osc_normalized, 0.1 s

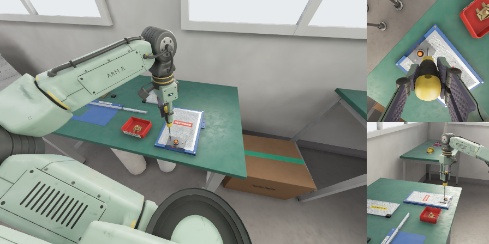R 563 159 194, 0 0 -100, 70 72 0, 31. Base. Head 13 47. Camera 234 18 530, 67 16 -73, 23 -97 0

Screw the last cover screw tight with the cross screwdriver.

[0.002, 0.006, 0.000, 0.000, 0.000, 0.341, 0.64, 0.000, 0.000, 0.000, 0.000, 0.000]
